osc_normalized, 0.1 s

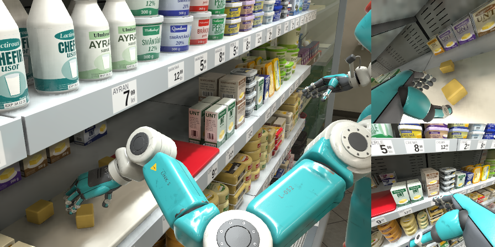R 407 -78 150, 0 82 -57, 100 0 -1, 63, tips 10 -8 81, 14 69 82, 3 70 83, -8 70 80, -19 69 68. L 208 505 67, 36 15 -92, -10 -98 -19, 44, tips 10 -4 82, 14 -58 83, 3 -58 83, -8 -59 80, -19 -59 72. Camera -401 533 421, 89 -30 -34, -32 -95 0

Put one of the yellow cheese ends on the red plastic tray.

[-0.002, -0.001, 0.001, 0.000, 0.000, 0.000, -1.00, 0.000, 0.000, 0.000, 0.000, 0.000, 0.000, 0.000, 0.000, 0.000, 0.000, 0.000, 0.000, 0.000, 0.000, 0.000, 0.021, 0.008, -0.009, 0.000, 0.000, 0.000, -0.38, 0.000, 0.000, 0.000, 0.000, 0.000, 0.000, 0.000, 0.000, 0.000, 0.000, 0.000, 0.000, 0.000, 0.000, 0.000]
